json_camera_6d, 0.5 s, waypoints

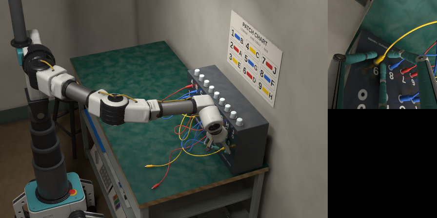R 254 168 2085, 25 44 86, -51 -70 51, 28, tips 0 -22 199, 17 11 199, -16 11 199. Base. Camera 1489, 0 -81 -59
{"arm": {"position": [0.254, 0.168, 2.085], "rotation": [-0.823, 0.566, -0.048, -0.508, -0.696, 0.508], "gripper": 0.028, "thumb": [0.000, -0.022, 0.199], "index": [0.017, 0.011, 0.199], "middle": [-0.016, 0.011, 0.199]}, "base": [0.000, 0.000, 0.000]}

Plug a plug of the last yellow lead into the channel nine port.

{"arm": {"position": [0.253, 0.172, 2.084], "rotation": [-0.700, 0.714, 0.014, -0.560, -0.562, 0.609], "gripper": 0.029, "thumb": [0.000, -0.021, 0.199], "index": [0.018, 0.011, 0.199], "middle": [-0.019, 0.010, 0.199]}, "base": [0.000, 0.000, 0.000]}
